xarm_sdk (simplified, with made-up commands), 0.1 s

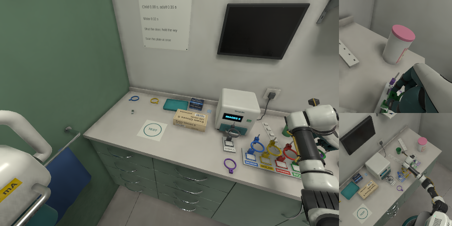R 447 -677 164, 22 -8 -97, -35 -94 0, 3, tips 15 34 124, 16 60 125, 7 45 63, -10 43 56, -22 42 51. Base. Camera 77 -9 669, 77 -2 -64, -3 -100 0
arm.set_servo_cartesian([447.4, -676.8, 164.4, 180.0, -13.7, -20.4])
arm.set_gripper_position(31)
arm.move_thumb(15.3, 33.6, 123.8)
arm.move_index(16.1, 59.5, 125.2)
arm.move_middle(6.8, 44.6, 62.9)
arm.move_ring(-10.3, 42.9, 56.1)
arm.move_little(-22.2, 42.0, 51.3)
base.move(0.0, 0.0, 0.0)

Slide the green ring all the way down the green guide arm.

arm.set_servo_cartesian([447.6, -677.1, 158.2, 179.9, -13.6, -20.4])
arm.set_gripper_position(0)
arm.move_thumb(16.3, 44.2, 120.7)
arm.move_index(16.9, 48.1, 122.1)
arm.move_middle(6.8, 44.6, 62.8)
arm.move_ring(-10.6, 42.4, 55.8)
arm.move_little(-21.8, 42.1, 51.3)
